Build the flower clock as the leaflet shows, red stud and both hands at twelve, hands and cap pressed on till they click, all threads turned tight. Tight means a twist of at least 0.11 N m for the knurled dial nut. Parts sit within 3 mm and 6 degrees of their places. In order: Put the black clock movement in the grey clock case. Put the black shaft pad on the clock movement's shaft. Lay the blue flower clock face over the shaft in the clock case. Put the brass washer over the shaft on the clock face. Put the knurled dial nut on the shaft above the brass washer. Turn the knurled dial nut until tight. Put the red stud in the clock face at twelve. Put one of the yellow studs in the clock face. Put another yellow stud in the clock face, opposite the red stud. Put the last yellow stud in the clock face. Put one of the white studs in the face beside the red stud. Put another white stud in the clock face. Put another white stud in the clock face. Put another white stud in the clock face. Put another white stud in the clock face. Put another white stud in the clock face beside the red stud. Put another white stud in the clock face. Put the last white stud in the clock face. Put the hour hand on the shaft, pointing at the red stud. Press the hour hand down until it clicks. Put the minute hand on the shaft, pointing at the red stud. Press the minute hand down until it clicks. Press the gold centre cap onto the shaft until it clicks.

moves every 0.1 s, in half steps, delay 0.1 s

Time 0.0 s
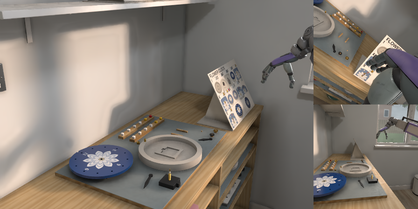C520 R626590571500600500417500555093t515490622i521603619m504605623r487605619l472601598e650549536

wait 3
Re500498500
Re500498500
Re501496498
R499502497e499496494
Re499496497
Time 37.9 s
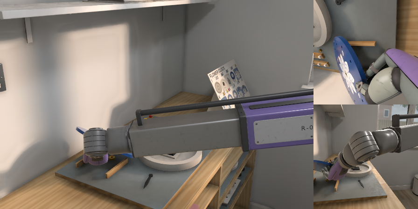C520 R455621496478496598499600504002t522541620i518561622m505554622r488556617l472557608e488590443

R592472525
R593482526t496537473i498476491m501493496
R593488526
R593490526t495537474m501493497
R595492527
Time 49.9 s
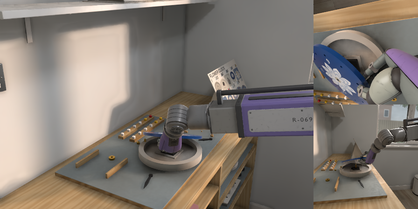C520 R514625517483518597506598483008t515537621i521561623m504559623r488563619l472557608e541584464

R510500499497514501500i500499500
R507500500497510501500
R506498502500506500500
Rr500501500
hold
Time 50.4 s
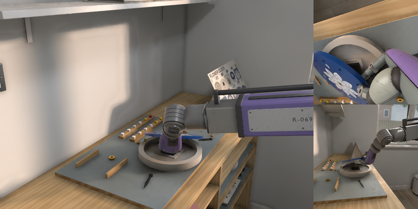C520 R516626517492519598504598481008t515537621i521561622m504559623r488564619l472557608e539584464

hold
Rt502513495i500494499m501493497r500499500
R503498499t504527486i500485496m501489495r500497499
Rt506538475i499476491m501484492r500495499
Ri499476491
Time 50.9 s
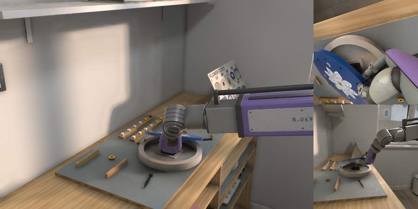C520 R516626517492519598504598481005t516540620i521561622m504559623r488563618l472557608e539584464

Rt505537475i498474490m501481491r500497499l500498500
R503496499500498500500r500497499
R502496497500496500500t506536476i501473489
R503496495502494501500
R503498492502492501500
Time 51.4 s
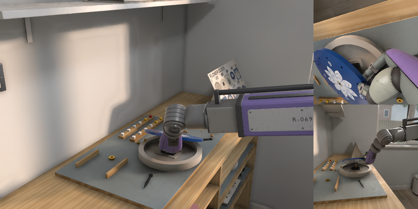C520 R516626517491519598504598481003t516541620i520561622m500557623r487557617l472555607e539584464

R504498493500492500500
R504496493500492500500
R503496495501492503500
R503496495501492503500t504537475
R505498496502492501500
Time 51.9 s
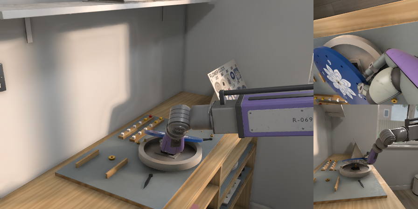C520 R516626515483519597505598481003t516541620i520561622m500557623r487557617l472555607e543584462

hold
R501498498500496500500
R501496498t504536475m505482490
hold
hold
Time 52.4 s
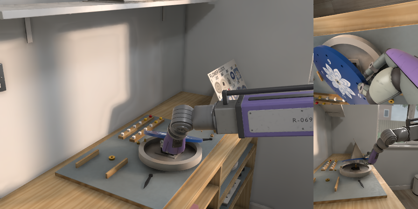C520 R517626514480520596506598481003t516541620i520561622m501557623r487557617l472555607e544584462

hold
R500498500t503535476
R498500499501498498500
R494502498502498497500
R492502497503498495500
R491502496503498495500
R491502496502498494500
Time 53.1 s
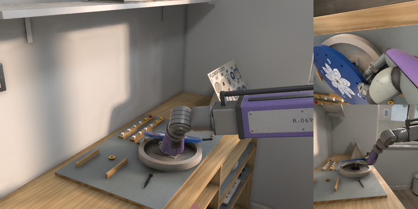C520 R515626514480519596508598482003t516541620i520561622m502558624r488557617l472555607e543585461

R492500497502500494500
R497500498t502535476m503480489
R498498499
hold
hold
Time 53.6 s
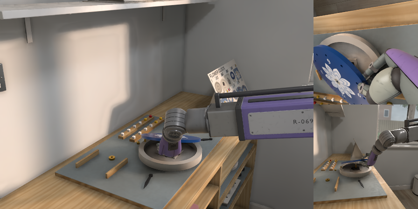C520 R513627513480519596512598483003t516541620i521561622m504558624r488557617l472555607e539586461

Rt501535477m501481490
R503498499
R503502499503498499500
R502506497504498501500m502480489
R502508497506500502500
R502510497506500502500
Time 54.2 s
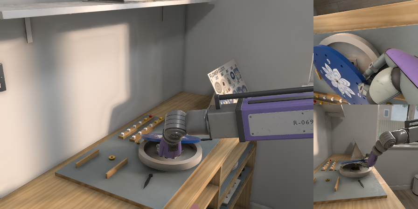C520 R513628513480518596512598485003t516541620i520561622m504558624r488557617l472555607e540587460

R502512497506500502500i499474490m500481490
R502512497506500502500
R502512497506498502500
R504510498506498502500
R508508498506496502500m501480489
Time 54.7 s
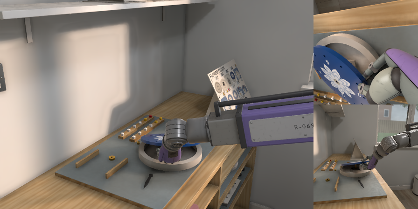C520 R513632512479513597511599489004t516541620i522561622m504558624r488557617l472555607e540591458

R510506499504494501500
R511504498503490499500
R513504499502490501500
R513502499503490502500
R512500501504490501500
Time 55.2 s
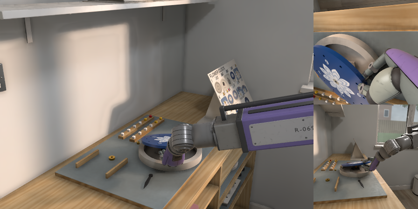C520 R515634511473510596511599493004t516540620i522560622m505558624r488557617l472555607e544594457

R512500501503492499500
R511500502500492500500
R507500500
R506500502502496501500
hold
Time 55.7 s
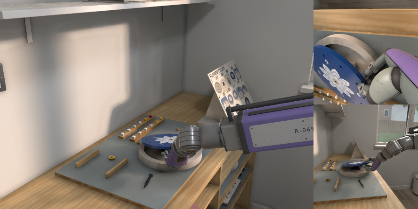C520 R517634511467509594511599494004t516540621i522560622m505558624r488557617l472555607e549595457

hold
hold
R500498500503500499500
R498502499
R498504499502500501500
R500504500499500502500
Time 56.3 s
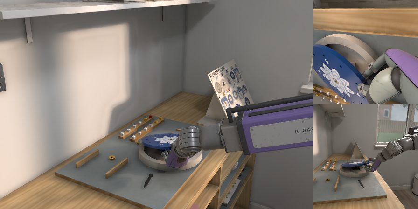C520 R516635511467508594511599496004t516540621i522560622m505558624r488557617l472555607e549596456

R502504501498500503500
R502504501
hold
R502498501500498500500
Rt503535477i498476490m500479488
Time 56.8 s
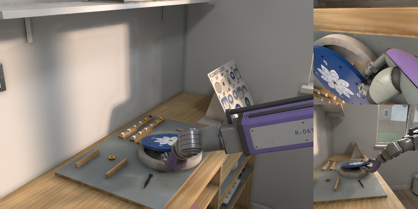C520 R516636511467508594510599494003t516541620i522560622m505558624r488557617l472555607e549597457

hold
hold
R501502498497500501500
R501506498496502502500
R503508499493502500500
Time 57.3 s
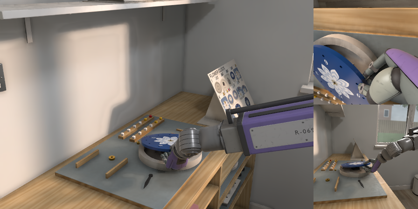C520 R516637511466509594510599494003t515541620i521561622m504558624r488557617l472555607e549596457

R502508501490502501500
R502506501486504500500t504534478i499475490m501478487
R502506501482506498500
R502506501479506498500
R499506502478508500500t504533479m501477486
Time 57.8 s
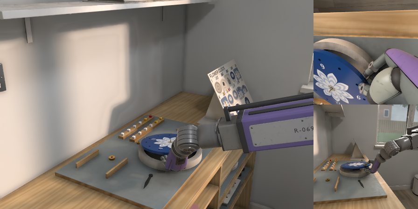C520 R516640511470519593510598483003t515542620i522561622m504559624r488557617l472555607e548595459

R499504502478508500500t504532480m501476486
R501502503478508497500
R501502503476508496500
R501502503478506497500t505531481m501475485
R502502501485504497500
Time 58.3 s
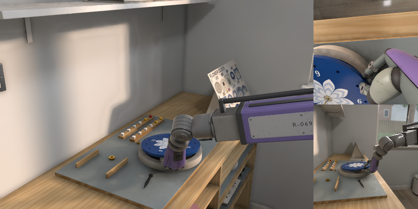C520 R516642511477538590510593464003t514543619i522561623m504560624r488557617l472555607e544591466

Rt506530482i497473489
hold
hold
Rt503516493i498486496m500486494
R502500501t500501500i501500500m500501500
Rt500499500i501500500r500501500l500501500
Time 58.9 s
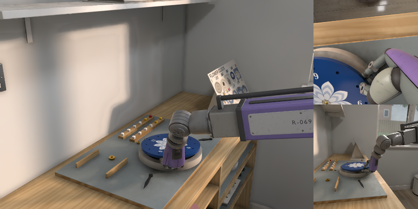C520 R516642511479543588510590458003t514543619i522562623m504561625r488557617l472555607e543590468

Ri501499500
Rt500498500i500498500m500499499r500502500l500502500
R502496501i499499499m500500499r500502500l500502500
Rt500495500i499502499m500502499r500504500l500504500
Rt500496500i500502499m501502499r500502500
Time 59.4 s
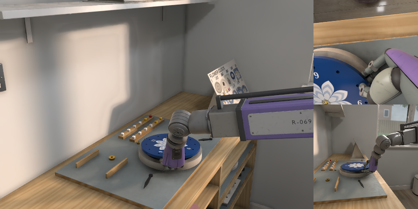C520 R516643511479544588510590458009t514541619i523566623m504564625r488560617l472557608e543590468

Ri500502499m501502499l500503500
Ri500501498r500499500
R502498497r500498500
R504496491r500497500
R504494483i500499500r500498500
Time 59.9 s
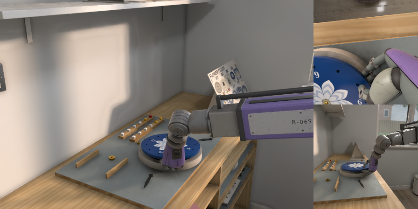C520 R516642510479544587510590458015t514537619i523569622m505567624r488560617l472561608e543589468

R502496479m499499500
R500496478i500498501
R501498477t501497502i499499501r500503501l500504500
R502492475t501495502m500499499r500504502l500506500
R502486475i499499500m500498499r500505502
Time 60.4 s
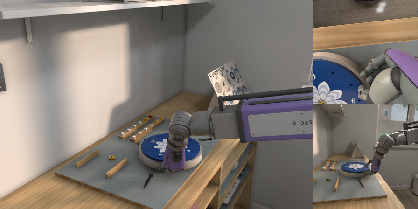C520 R516642505479543588510590458016t514535620i522567623m504566624r488560618l472563608e543589464

R502468479t500497501i499498500
R503446485t500498501i500497500
R501434491
R501434498r500501500
R502446501
